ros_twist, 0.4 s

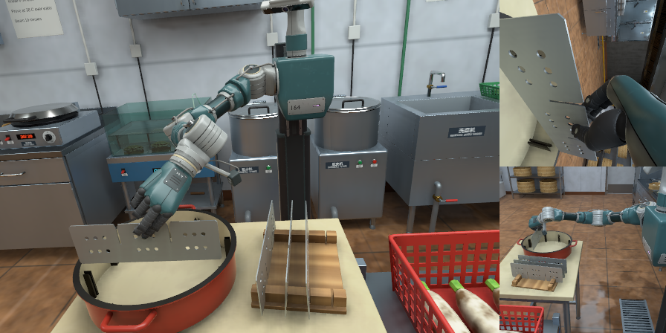R 696 -423 171, 0 -71 -71, 100 -3 2, 0, tips 15 38 124, 23 50 125, 6 49 125, -10 42 56, -22 41 51. Camera 1218 -209 495, -93 0 -37, 4 100 -8

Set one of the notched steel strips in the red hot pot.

twist: {linear: {x: 0.004, y: 0.001, z: -0.060}, angular: {x: 0.00, y: 0.00, z: 0.00}}
gripper: {position: 0.000}
thumb: {thumb_x: 0.000, thumb_y: 0.000, thumb_z: 0.000}
index: {index_x: 0.000, index_y: 0.000, index_z: 0.000}
middle: {middle_x: 0.000, middle_y: 0.000, middle_z: 0.000}
ring: {ring_x: 0.000, ring_y: 0.000, ring_z: 0.000}
little: {little_x: 0.000, little_y: 0.000, little_z: 0.000}
